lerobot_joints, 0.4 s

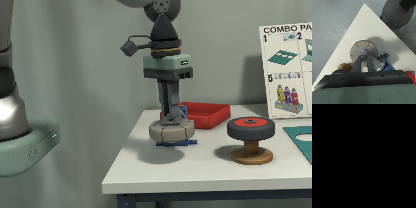R joints 50 33 43 99 -26 58 -41, 531 -161 114, 0 0 -100, -69 72 0, 16. Torso joints 483. Camera 599 -936 304, -12 97 -22, 99 11 -8
{"j1.pos": 50.1, "j2.pos": 32.8, "j3.pos": 43.5, "j4.pos": 99.4, "j5.pos": -26.3, "j6.pos": 58.3, "j7.pos": -40.7, "grip.pos": 14, "t1.pos": 482.8}

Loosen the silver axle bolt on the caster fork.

{"j1.pos": 57.4, "j2.pos": 38.0, "j3.pos": 55.5, "j4.pos": 99.3, "j5.pos": -35.2, "j6.pos": 62.0, "j7.pos": -85.5, "grip.pos": 0, "t1.pos": 483.6}
